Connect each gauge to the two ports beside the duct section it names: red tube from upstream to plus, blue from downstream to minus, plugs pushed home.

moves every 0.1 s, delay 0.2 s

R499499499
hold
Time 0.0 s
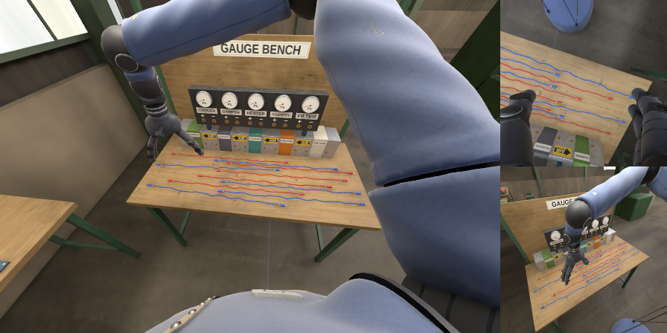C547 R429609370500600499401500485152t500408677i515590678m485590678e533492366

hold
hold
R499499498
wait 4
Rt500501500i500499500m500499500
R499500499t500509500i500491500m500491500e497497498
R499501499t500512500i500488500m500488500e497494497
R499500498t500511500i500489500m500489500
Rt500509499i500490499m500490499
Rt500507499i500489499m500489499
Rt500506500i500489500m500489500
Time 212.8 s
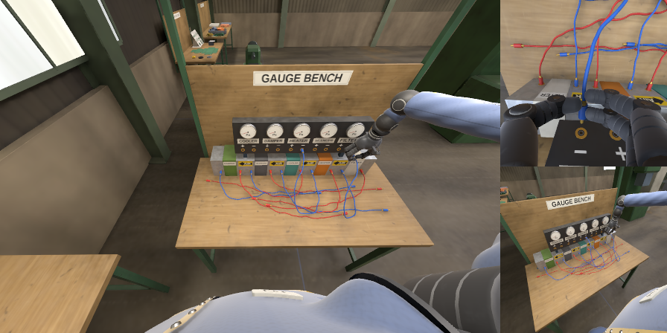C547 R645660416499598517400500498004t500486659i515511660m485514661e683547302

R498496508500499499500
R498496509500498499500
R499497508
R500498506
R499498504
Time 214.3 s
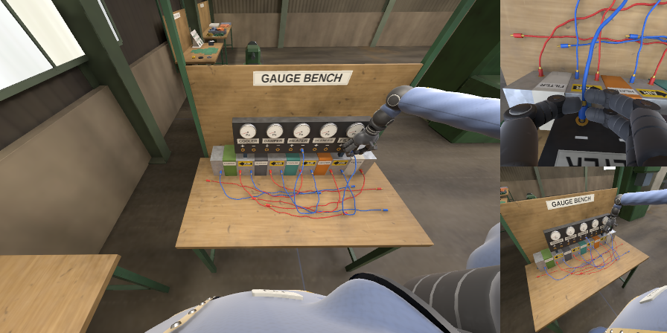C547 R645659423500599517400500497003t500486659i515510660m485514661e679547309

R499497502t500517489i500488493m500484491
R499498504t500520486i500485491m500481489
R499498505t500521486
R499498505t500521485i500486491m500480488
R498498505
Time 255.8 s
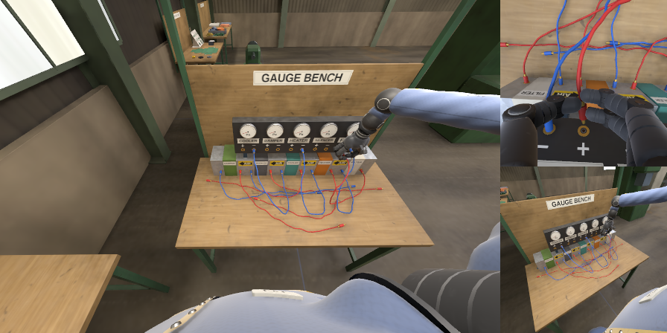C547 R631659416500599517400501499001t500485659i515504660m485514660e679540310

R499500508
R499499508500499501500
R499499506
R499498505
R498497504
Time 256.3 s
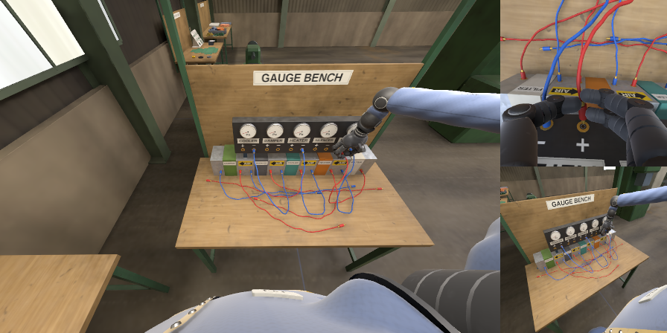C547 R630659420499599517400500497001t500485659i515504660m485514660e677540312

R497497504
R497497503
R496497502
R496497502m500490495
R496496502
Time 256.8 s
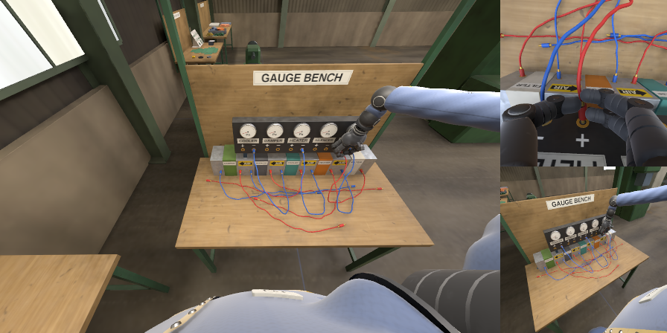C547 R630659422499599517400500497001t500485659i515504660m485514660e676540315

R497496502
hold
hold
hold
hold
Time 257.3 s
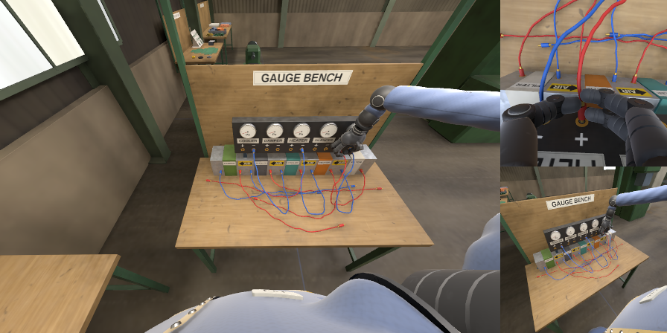C547 R629659423499599517400500498001t500485659i515504660m485513660e675540316

hold
R497497503t500514491i500488493m500489494
R496497505t500520486i500483489m500484490
R496496507t500522485m500483490
R496497506i500483488
R496496507501499500500i500483488e496497506
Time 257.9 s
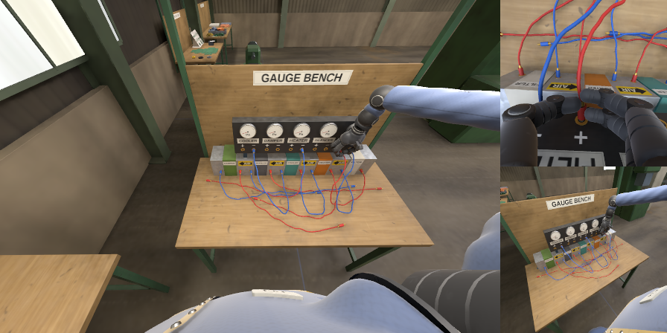C547 R629659424499599517400500498000t500485659i515504660m485512660e675540316

R497496508m500483490
R497496510
R496497510
R496497509
hold
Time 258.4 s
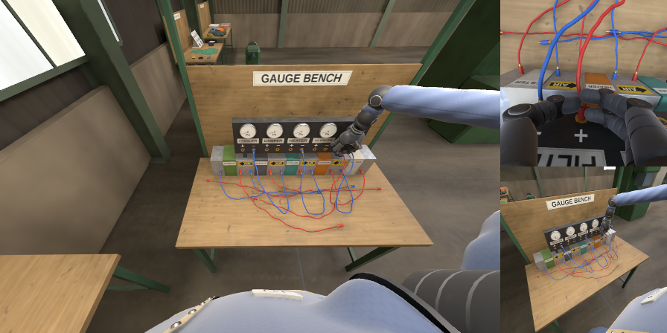C547 R629660426499599517400500498000t500485659i515503660m485512660e673540319

hold
R497497504
R498498502i500483489
R498498500t500515489i500491492m500489493
R498499499t500502496i500506498m500500498
R498499499t500493499i500517500m500508500
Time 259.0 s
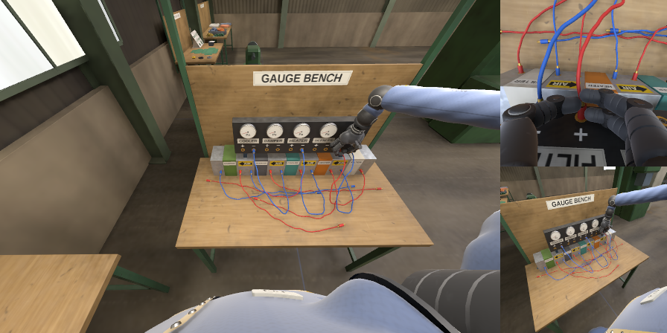C547 R629660426499598517400500498000t500485659i515503660m485512660e674540318

R498498499t500492500i500518501m500510501
R498497499t500491501i500516501m500510501
R499496498t500495501i500507500m500505500
R499495497t500499500i500501500m500501500
R499494497i500498500
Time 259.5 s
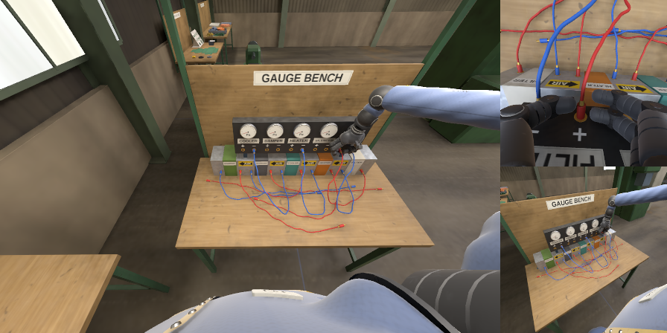C547 R629659425499598517400500497024t500476658i515524660m485522660e675540317

R499491496
R499487495
R499483489
R499479483500499500500
R498477474500497500500
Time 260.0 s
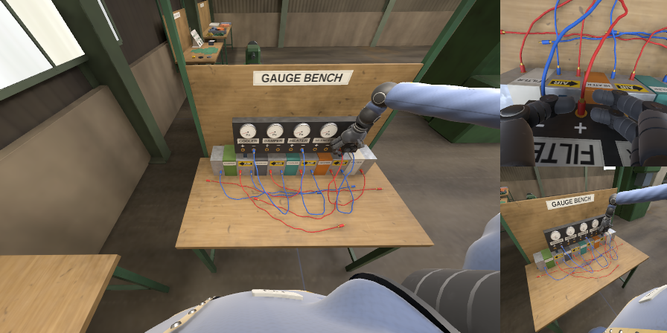C547 R629654422499598517400500497023t500477658i515522660m485522660e676539314

R496478467499496499500
R487481464499496500500e511498479
R475484466499495500500e507497486
R461489470499493500500e500498499
R449493475499493500500e496497508
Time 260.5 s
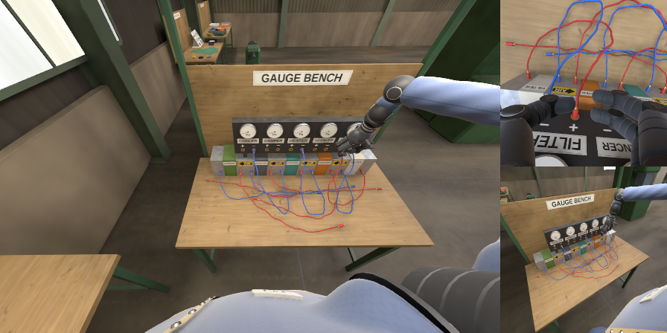C547 R625645408498598518400500491023t500477658i515522660m485522660e682538304

R441496478499492500500e491495517
R439497479499492500500e487495523
R438497479499492500500e485493526
R438497478499492500500e483493528
R438497479499491501500e478492531
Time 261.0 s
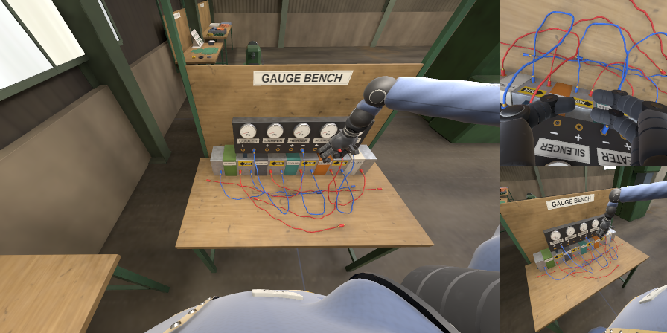C547 R597642396497599517403501477022t500477658i515522660m485522660e679535309

R438498481499490501500e476492533
R437500483499489501500e472494536
R436502485499488500500e468494539
R436503487499487500500e464496540
R436504488499486500500e461498540
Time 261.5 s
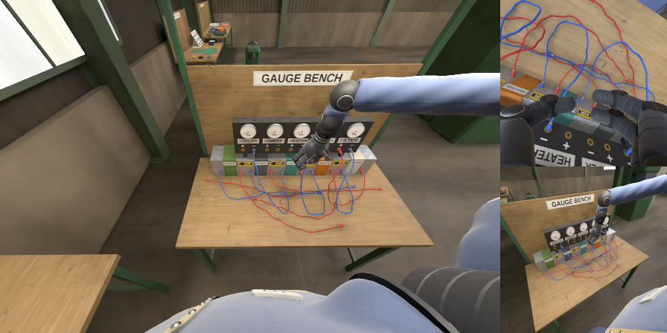C547 R564642386494599515408501460022t500477658i515522660m485522660e665530328

R436505488499485500500e459499539
R437506489499485501500e455501537
R437505489499485501500e453501535
R438506489499485500500e450502534
R439508489500485500500e451505531
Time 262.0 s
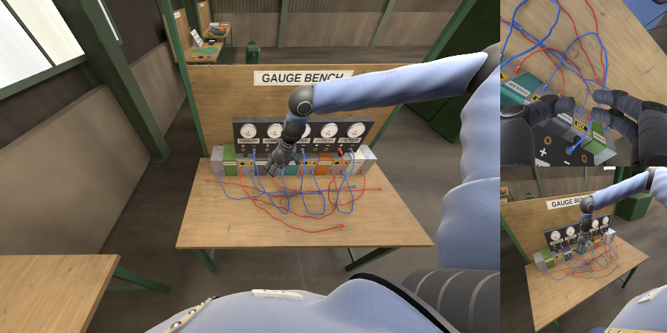C547 R531646379491599511422500437022t500477658i515522660m485522660e641527351

R444513489500486500500e454510527
R453522489500487500500e461515522
R462530489500488501500e468522517
R472539489500490501500e473530514
R479545490500491500500e479534511
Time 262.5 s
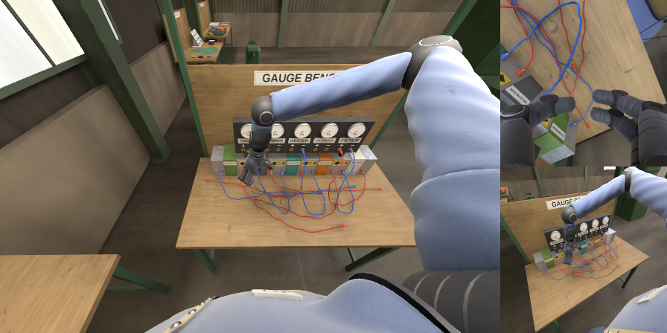C547 R502654374490599508442501419022t500477658i515522660m485522660e613529368

R483546491500492500500e482534509
R487544493500493500500
R495537498501494501500
R504535500501496500500
R512526506501498500500e512515497
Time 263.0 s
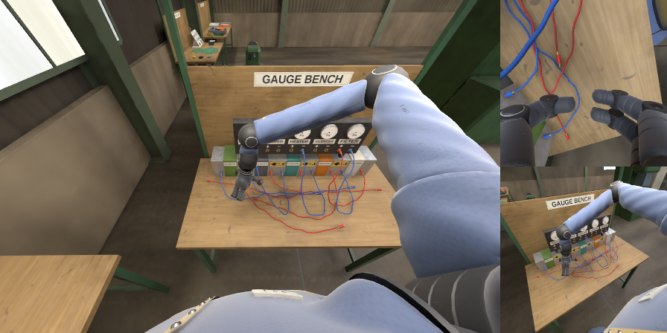C547 R492680370489599505455500411022t500477658i515522660m485522660e599547374

R518523508
R519521509
R520521510500499500500
R519522510
R519521509
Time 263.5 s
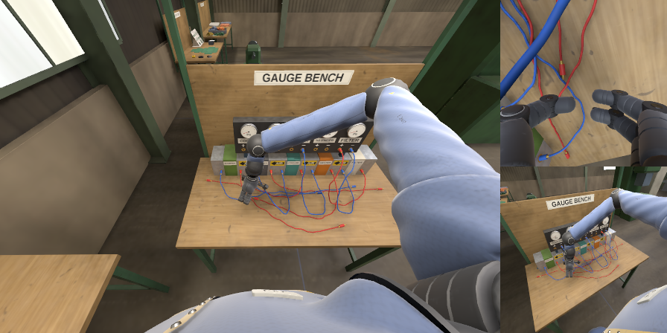C547 R500693374489599505458500409022t500477658i515522660m485522660e603555373

R519520510e516510493
R518520509e514508494
R516518507
R512514505
R508508504
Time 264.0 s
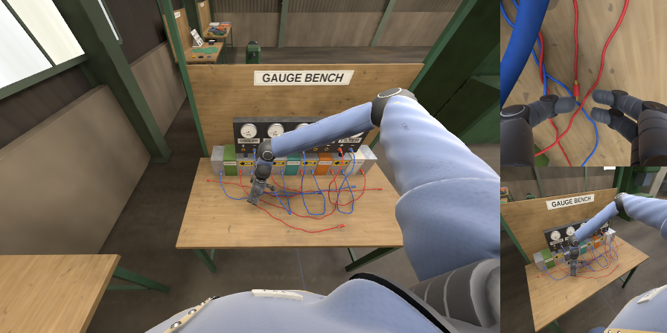C547 R510705380489599505459500409022t500477658i515522660m485522660e611560370

R504503502
R501500500500499500500
hold
hold
hold
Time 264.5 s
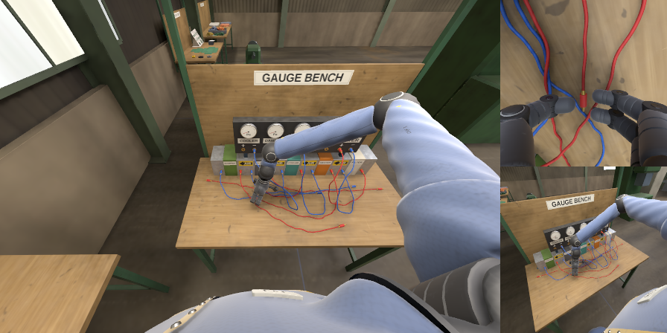C547 R514708381489599505460500409022t500477658i515522660m485522660e613563368

R500496499
R500492498
R503489497
R507488496501499500500
R513493494501497500500
R516500492500496500500
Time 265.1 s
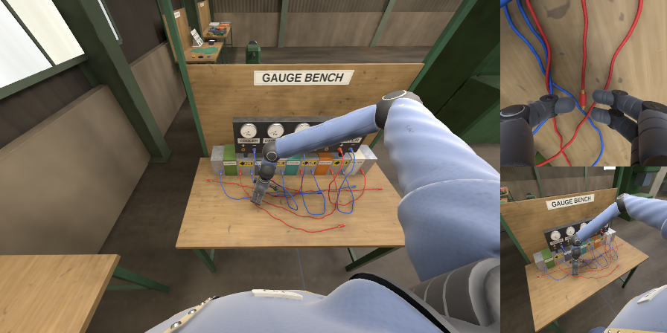C547 R514706381489599505460500408022t500477658i515522660m485522660e615561368

R513508493
R507513496500499500500
R502516498e498508500
R499517499e495509501
R497515500e496512500
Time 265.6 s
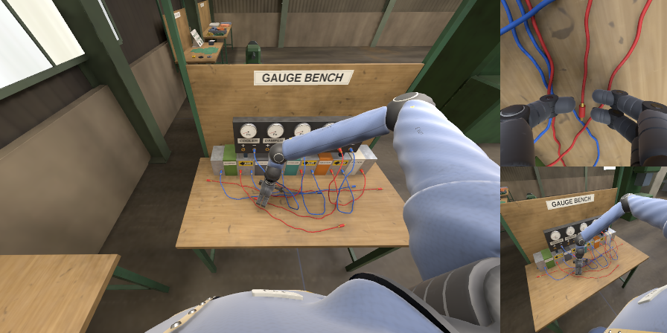C547 R521708379488599505464500407022t500477658i515522660m485522660e621562365

R497512500
R493506502
R489502503
R487500504
R486500503t500504500i500497500m500496500
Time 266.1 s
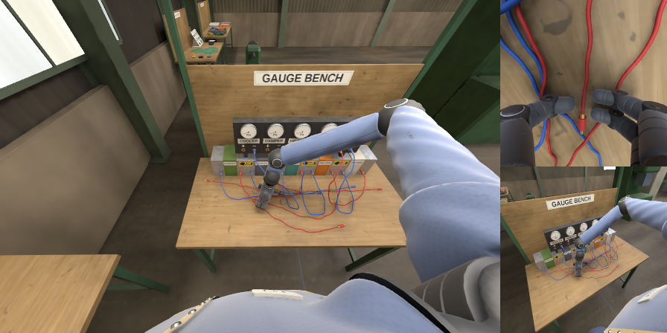C547 R520716379488599505464500407022t500477658i515522660m485522660e618567366

R489501502t500501500i500499500m500499500
R494501501t500504498i500497499m500496498
Rt500508496i500494498m500494497
R499500500t500510495i500493498m500492496
Rt500506497i500495499m500494498
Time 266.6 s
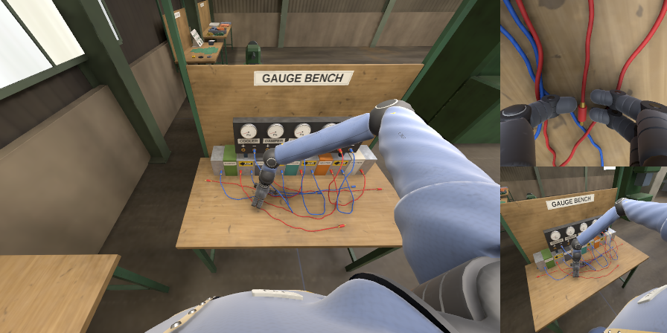C547 R514717381488599505464500407016t500480657i515518658m485519659e613569368

Rt500504499i500495499m500495499
Rt500505499i500494499m500494499
R501497499t500506498
R504495498t500507497i500494498m500493498
R508495496t500508496i500494498m500492497
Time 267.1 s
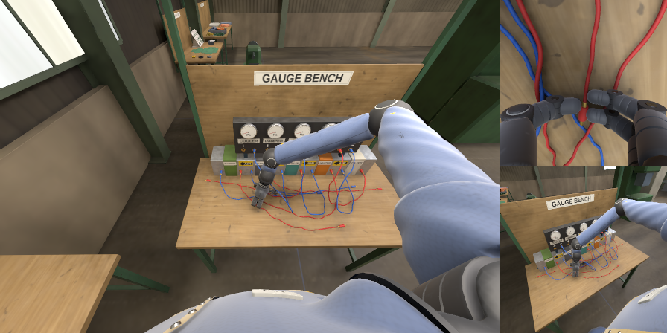C547 R514717381488599505464500407006t500485656i515513658m485515658e613568368

R511495494m500491497
R512494493t500509496e511493496
R511492494i500495498e511492496
R508490495m500490496e509494496
R505488496t500510494i500494498e510494496
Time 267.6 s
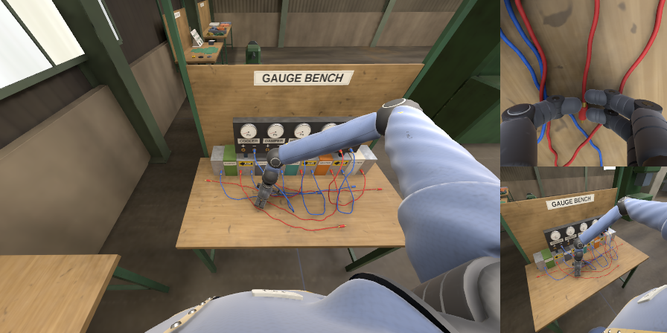C547 R519714379488599505464500407004t500486657i515510658m485514659e617566366

R502488498
R500489499
R499493499
hold
hold
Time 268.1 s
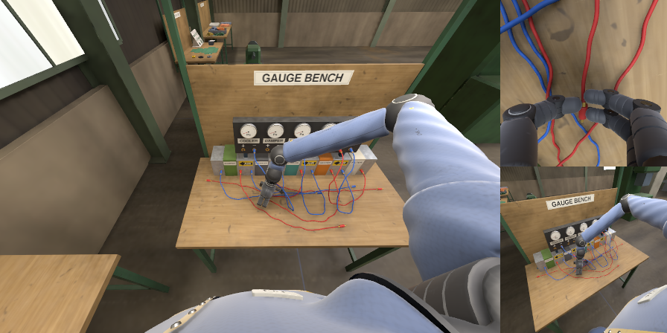C547 R522709378488599505464500407003t500486658i515509658m485514660e621562365

R497499498
R495499496
R489498493500499499500
R484498490500498499500
R479499486500498500500
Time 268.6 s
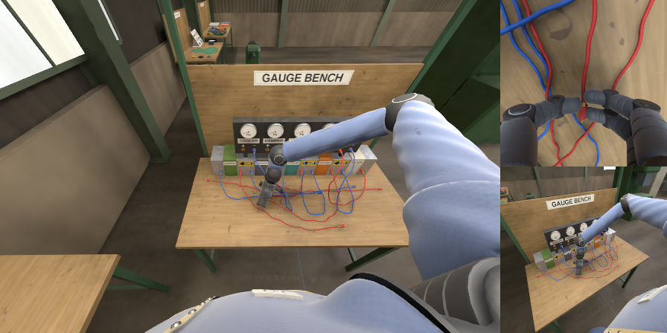C547 R520709377488599505464500407003t500486658i515509658m485514660e619563366

R478499481500498500500
R480498475500497500500e485504506
R483497471500497500500e487503505
R486497469500498500500e490503504
R488497467500497500500
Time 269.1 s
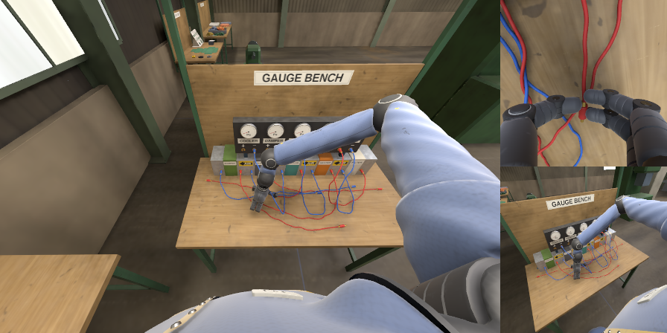C547 R510708368488599505468501405003t500486658i515509658m485514660e611565369

R491497471
R492498477500498500500
R494498484
R497498491
R499499495
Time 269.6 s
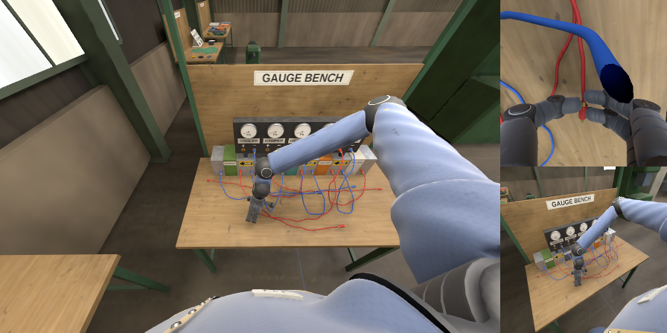C547 R505708354488599504472501404003t500486658i515509658m485514660e607567371

R499499498
hold
hold
R499499500
R499499503
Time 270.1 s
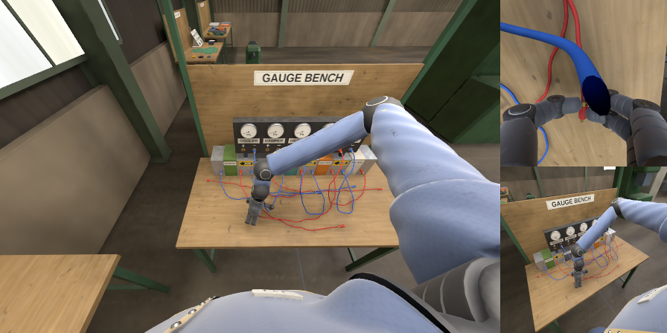C547 R505707352488599504472500404003t500486658i515509658m485514660e606567371

R499500509501499501500
R498500515501498502500
R497501521501498502500
R497501525501497502500e506497498
R496501526501497502500e504496499
